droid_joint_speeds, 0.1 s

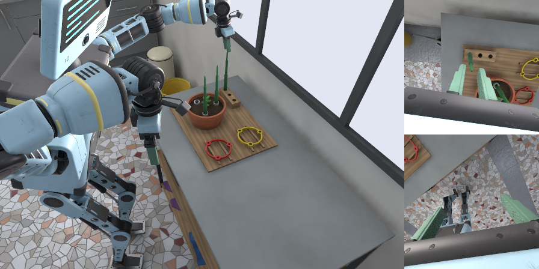R joints 10 138 36 117 141 -84 44, 345 -260 435, 0 0 -100, 0 -100 0, 110. L joints 122 45 -95 52 91 -89 21, 634 470 295, 17 5 -98, 25 -97 0, 23. Torso joints 460. Base. Camera 444 -769 986, 3 69 -72, 100 -6 -1

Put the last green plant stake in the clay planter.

[0.01, -0.01, 0.00, 0.00, 0.00, 0.00, 0.00, 0.00, -0.23, 0.10, 0.03, 0.18, -0.06, 0.21, 0.09, 0.79, 0.000, 0.000, 0.000, 0.00]
